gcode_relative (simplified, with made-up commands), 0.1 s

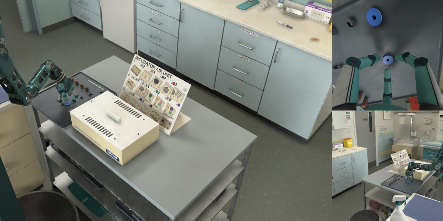R 446 110 34, 0 0 -100, -65 76 0, 41, tips 0 -29 152, 26 15 152, -25 14 153. Base. Camera -417 -1290 1308, 60 47 -65, 64 -76 4

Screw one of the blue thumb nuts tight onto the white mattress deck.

G91 G1 X0.1 Y0.2 Z-2.8 A0.0 B0.0 C0.0 S33.6
M100 (thumb) 0.0 2.2 0.0
M100 (index) -1.4 -0.8 0.0
M100 (middle) 2.1 -0.9 0.0
